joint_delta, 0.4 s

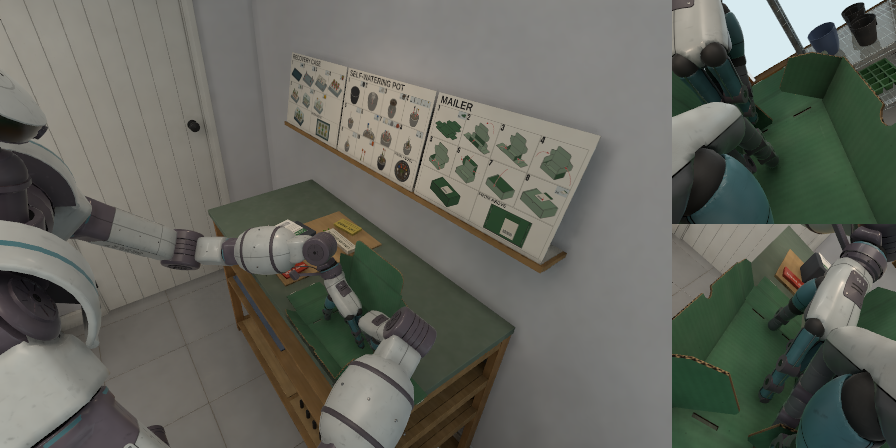R joints 38 34 -18 99 72 -78 -66, 665 -216 53, 22 5 -97, 10 99 8, 0, tips 20 46 153, 25 64 155, 9 56 79. L joints 55 19 -50 91 60 -70 -34, 647 -89 18, 1 -1 -100, -16 99 -1, 84, tips 21 15 150, 22 -125 154, 9 -55 93. Torso joints 516. Base. Camera 220 -685 866, 47 69 -55, 83 -56 -1

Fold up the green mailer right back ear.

R515508514512526462562500t500499500i500501500m500499501 L497499497489495506495485t501494501i501513503m500500500 T499 B500500500
